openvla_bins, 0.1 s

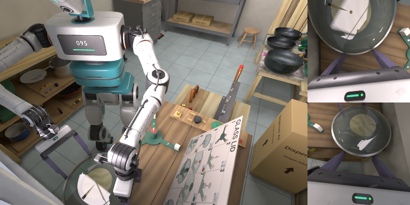R -320 262 698, 45 82 35, -59 57 -57, 110. L -83 325 623, 0 71 71, 15 -70 70, 110. Base. Camera 716, 0 -71 -71

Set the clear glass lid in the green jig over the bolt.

130 128 127 128 128 128 219 126 128 128 128 128 128 219 128 128 128
